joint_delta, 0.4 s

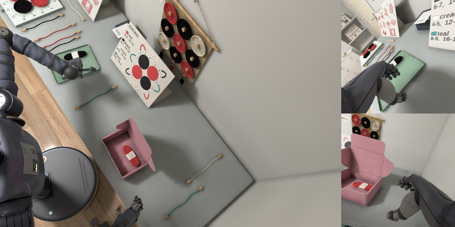R joints -17 49 18 126 75 -50 7, 448 -277 961, 21 49 -85, 93 18 33, 80, tips 16 0 124, 21 94 125, 4 95 126, -13 95 122, -27 92 108. L joints 94 90 -120 125 41 -91 129, 357 507 886, 4 4 -100, -9 -100 -4, 52, tips 15 -13 124, 21 -80 125, 4 -81 125, -13 -80 121, -28 -83 109. Torso joints 702. Camera 451 -253 2169, 25 28 -93, 94 -29 17

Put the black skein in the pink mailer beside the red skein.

R500500499500499500500501t501500500i500500500m500500500r500500500l499504498 L523570514328541592349500t500501500i500500500m500500500r500500500l501500500
